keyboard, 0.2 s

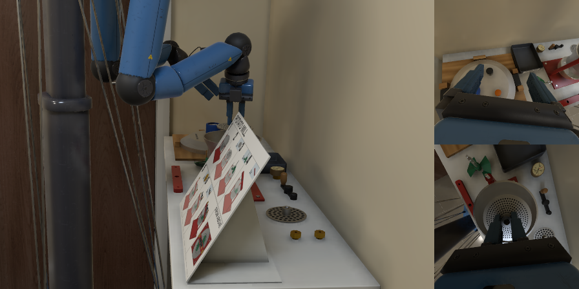R 66 325 1511, 3 97 25, 100 0 -9, 22. L -2 314 1904, 74 64 -21, -27 0 -96, 94. Base. Camera 537, 1 26 97, 100 -4 0

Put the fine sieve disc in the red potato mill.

R> a5 f30 w1 x21
